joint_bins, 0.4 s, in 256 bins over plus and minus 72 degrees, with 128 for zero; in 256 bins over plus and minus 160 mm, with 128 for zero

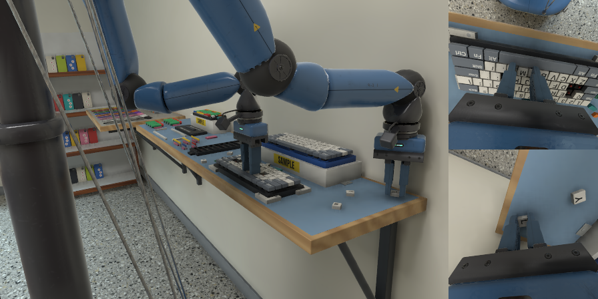R joints 7 25 61 0 -86 -39, 580 -277 21, 0 0 -100, -54 84 0, 17. L joints -38 1 98 0 -99 38, 366 -11 43, 0 0 -100, 1 100 0, 28. Torso joints 802. Base. Camera -61 -722 319, 43 87 -26, 89 -45 -6

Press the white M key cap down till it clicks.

126 121 148 128 116 138 36 132 125 131 128 127 124 75 128 128 128 128
